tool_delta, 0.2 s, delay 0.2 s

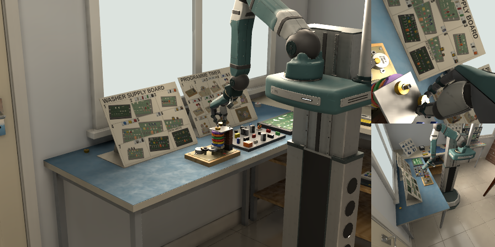R 149 704 2232, 19 94 28, -83 0 56, 7, tips 24 31 127, 25 62 126, 7 43 74. Base. Camera 1625, 0 31 95, 100 1 0

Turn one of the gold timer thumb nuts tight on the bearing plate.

R501497506509540555493t504525492i497483494m500500500 B500500500
